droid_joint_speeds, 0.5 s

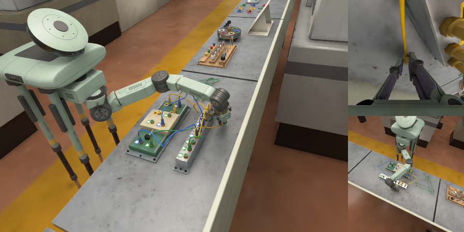R joints -47 103 92 66 99 102 112, 838 237 41, -2 39 -92, -77 58 26, 13. Torso joints 592. Base. Camera 1084 -712 893, -39 67 -63, 90 43 -9

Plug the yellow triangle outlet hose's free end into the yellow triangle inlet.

[-0.18, 0.18, -0.40, -0.16, -0.43, 0.20, -0.10, 1.00, 0.000, 0.000, 0.000, 0.000]
